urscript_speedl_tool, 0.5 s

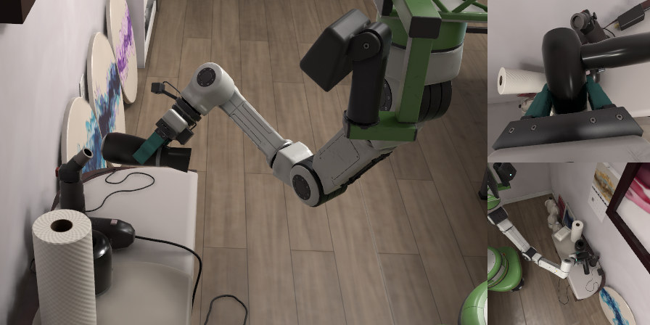R -167 963 1533, -65 67 -35, 9 53 84, 63. Camera 1199, 3 53 85, 100 -6 0

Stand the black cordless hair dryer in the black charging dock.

speedl(in_tool([0.029, -0.206, 0.065, 0.45, 0.07, 0.49]), a=5)
rq_move(111)
